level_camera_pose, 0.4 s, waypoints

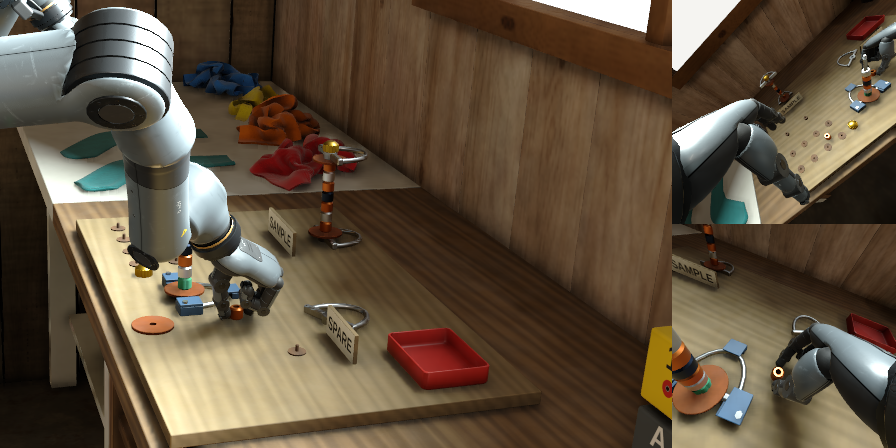R -91 593 1393, -18 94 29, 94 8 32, 10, tips 16 27 123, 25 63 125, 6 44 66, -13 42 59. L -341 389 1656, -1 100 0, -97 -1 -23, 96, tips 17 13 122, 29 -106 123, 6 -107 125, -18 -107 121. Base. Camera 630, 2 32 95, 100 -7 0
R477648598482594529594508532010t500500500i500500500m500500500r500500500 L415597664499600500403499477096t500500500i500500500m500500500r500500500 B500500500

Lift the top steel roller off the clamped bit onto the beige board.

R464626606482594529594508532016t501496500i501505500m500500508r500499508
